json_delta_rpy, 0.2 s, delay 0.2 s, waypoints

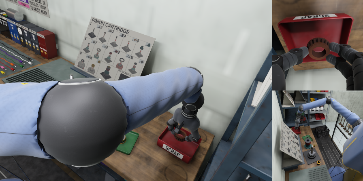R 990 -250 92, 22 19 -96, -48 87 6, 42, tips 0 -32 176, 15 34 178, -15 31 178. Base. Camera 528 -716 744, 33 74 -59, 94 -33 11

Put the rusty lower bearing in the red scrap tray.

{"arm": {"position": {"x": -0.1, "y": 0.3, "z": -9.4}, "rotation": {"roll": 0.0, "pitch": -0.5, "yaw": 0.0}, "grip": 0.18, "thumb": {"thumb_x": 0.0, "thumb_y": 35.3, "thumb_z": -15.9}, "index": {"index_x": 0.0, "index_y": -30.0, "index_z": -9.3}, "middle": {"middle_x": 0.0, "middle_y": -28.8, "middle_z": -10.8}}}
